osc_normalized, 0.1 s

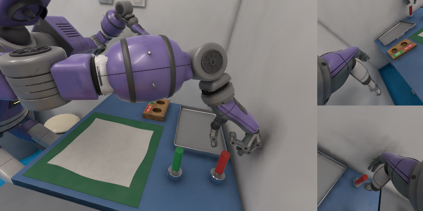R 780 -62 133, 0 0 -100, 100 0 0, 46, tips 15 16 124, 24 78 125, 6 78 125, -10 40 66. L 376 444 223, 0 0 -100, -100 0 0, 96, tips 15 12 123, 21 -106 124, 4 -106 125, -13 -107 122. Base. Camera 661 -401 397, -17 86 -48, 97 24 9

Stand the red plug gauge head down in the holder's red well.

[0.013, 0.006, -0.051, 0.000, 0.000, 0.000, 0.10, -0.001, 0.021, 0.000, 0.000, -0.020, 0.000, 0.000, -0.020, 0.000, 0.000, 0.000, 0.000, 0.000, 0.000, 0.000, 0.000, 0.000, 0.000, -1.00, 0.000, 0.000, 0.000, 0.000, 0.000, 0.000, 0.000, 0.000, 0.000, 0.000, 0.000, 0.000, 0.000, 0.000, 0.000]
